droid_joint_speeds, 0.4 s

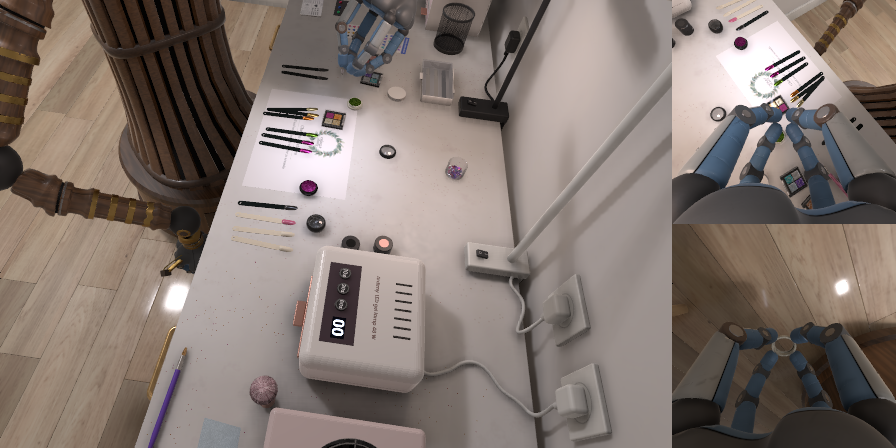R joints 68 52 -134 98 39 -62 -89, 440 -249 197, 0 0 -100, -85 52 0, 33, tips 0 -26 178, 26 0 178, 0 27 178, -27 0 178. L joints 71 92 -78 123 121 -65 104, 562 168 872, 5 -64 -76, -60 -63 49, 15, tips 0 17 179, 17 0 179, 0 -17 179, -17 0 179. Torso joints 19. Camera 1131 -360 1442, -40 38 -84, 61 79 7

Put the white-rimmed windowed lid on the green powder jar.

[0.12, 0.11, 0.04, 0.10, 0.09, -0.05, 0.07, 0.91, 0.000, 0.000, 0.000, 0.000, 0.000, 0.000, 0.000, 0.000, 0.000, 0.000, 0.000, 0.000, 0.00, 0.00, 0.00, 0.00, 0.00, 0.00, 0.00, 0.92, 0.000, 0.000, 0.000, 0.000, 0.000, 0.000, 0.000, 0.000, 0.000, 0.000, 0.000, 0.000, 0.000]
